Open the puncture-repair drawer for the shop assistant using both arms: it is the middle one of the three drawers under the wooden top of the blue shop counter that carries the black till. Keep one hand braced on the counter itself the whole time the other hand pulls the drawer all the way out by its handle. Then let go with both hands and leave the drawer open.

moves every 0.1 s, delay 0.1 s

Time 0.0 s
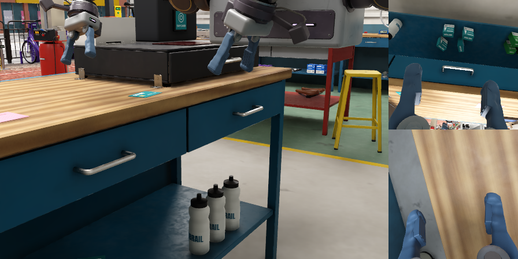C514 R433519490494589455421523556072e464427489 L513519434469592526431497428072e578437400

hold
B500502495
B500505483
B501511466
B502516451
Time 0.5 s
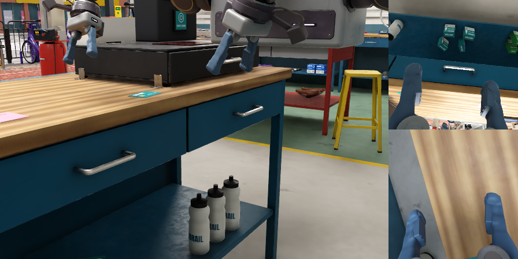C514 R434519494492589455423523560072e465427492 L512519434470592527427497431072e575437397

B503519439
B503521432
B503522429
B503522432
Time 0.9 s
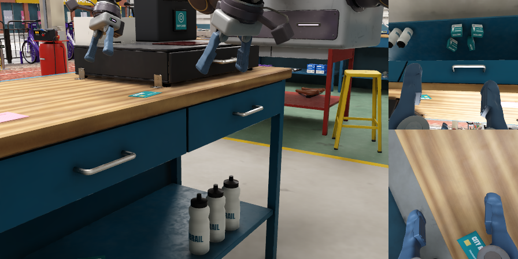C514 R442519507484589457434523572072e471427499 L509519436475592532417497444072e567437390

B502519440
B502515452
B501510467
B501505484
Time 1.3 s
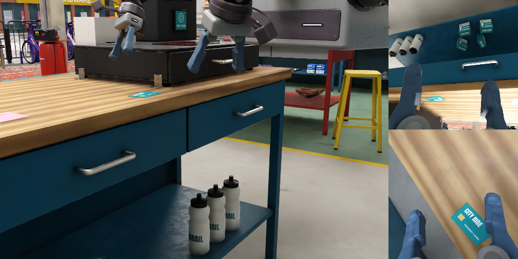C514 R453519519477589460448523582072e481427508 L507519437481592535409497459072e554437381

hold
hold
hold
hold
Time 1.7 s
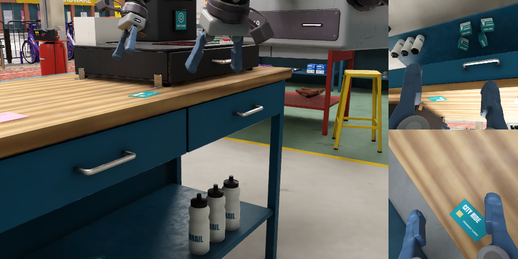C514 R453519520477589460448523582072e482427508 L506519437481592536408497460072e553437381

R495500498502499501460 L493504504499504502460
R489499496504498503460 L485509508497508505460
R481500493507497505460 L476515512495512508460
R477500491509496507460 L471519514493515510461
